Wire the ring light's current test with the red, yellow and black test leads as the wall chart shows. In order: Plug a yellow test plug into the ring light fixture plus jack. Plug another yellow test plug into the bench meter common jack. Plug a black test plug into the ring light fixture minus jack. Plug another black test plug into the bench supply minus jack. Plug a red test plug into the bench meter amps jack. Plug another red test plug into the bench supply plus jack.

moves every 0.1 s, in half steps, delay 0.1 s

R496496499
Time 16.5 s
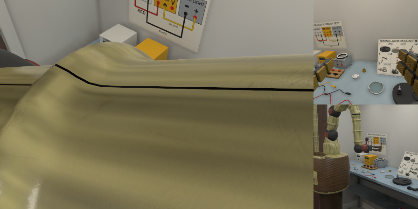C547 R562617312531507595595505469132e520510256

B501503500
B503512500
B506525500
B509537500
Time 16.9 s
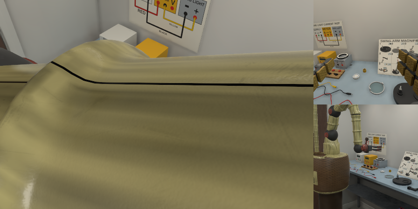C547 R558617316530507595595505469132e516510260

B512547500
B514555500
B515561499
B516565499
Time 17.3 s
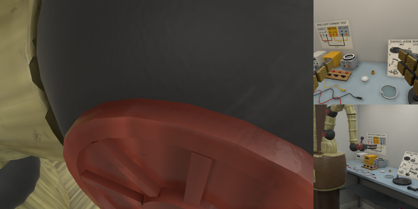C547 R539617334531507595595505469132e500510276

B516565500
B515562500
B514557500
B512550500
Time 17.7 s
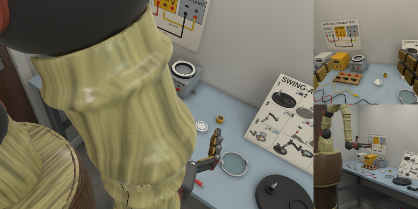C547 R521617353531507595595505469132e481510294

B510541500
B507529500
B504516500
hold
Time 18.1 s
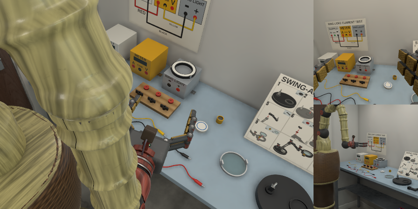C547 R513617361531507595595505469132e472510303

hold
hold
hold
hold
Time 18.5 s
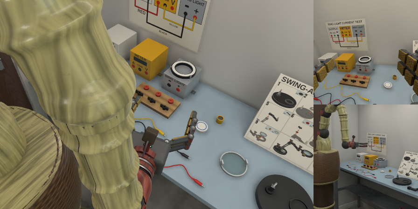C547 R514617359531507595595505469132e472510303

hold
hold
R499498498
hold
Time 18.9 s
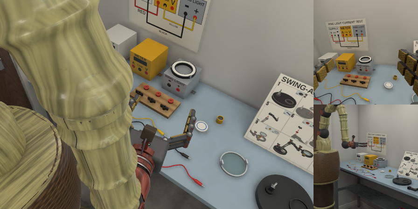C547 R514617360531507595595505469132e472510304

hold
R496494505493500494460
R494492513484500489460
R493488523476500483460
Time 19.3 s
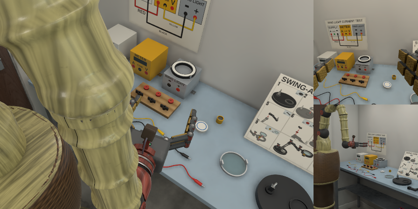C547 R514617361531511594595500469132e469508306

R494488529469502479500
R495486534467500478500
R495484534467498478460
R497482534466496480460
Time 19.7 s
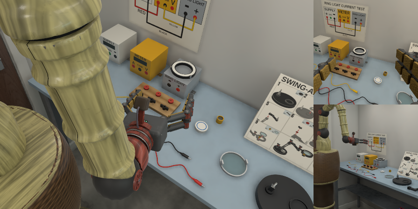C547 R513615369534529589593476472113e457497316

R495484534464496480460
R495484534464496480460
R494484536466494480460
R494482536466492480460
